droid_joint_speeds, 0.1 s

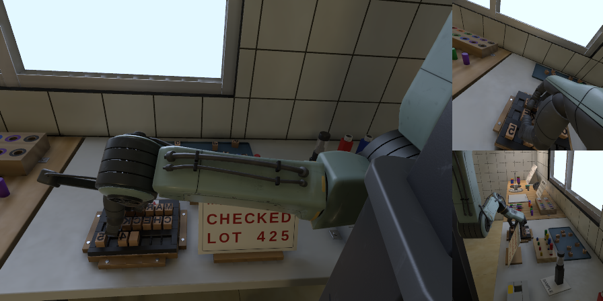R joints -103 -3 97 -36 -80 96, 96 462 46, -8 26 -96, 97 25 -2, 7, tips 22 38 129, 24 73 131, 8 54 76, -13 52 68. Torso joints 730. Base. Camera -239 199 470, 83 14 -54, 22 -97 8

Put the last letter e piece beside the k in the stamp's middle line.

[0.00, 0.00, -0.04, 0.00, 0.03, 0.02, 1.00, 0.000, 0.000, 0.000, 0.000, 0.000, 0.000, 0.000, 0.000, 0.000, 0.000, 0.000, 0.000, 0.000, 0.000, 0.000, 0.00]
